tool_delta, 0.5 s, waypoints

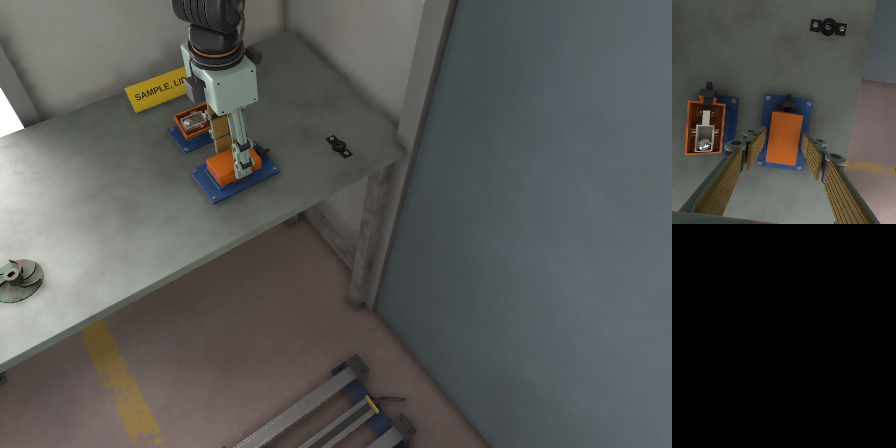R -168 778 730, 0 100 -1, 59 0 -81, 70. Camera 835, 5 81 59, 100 -6 0

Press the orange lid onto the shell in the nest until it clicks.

R473516423500500500499
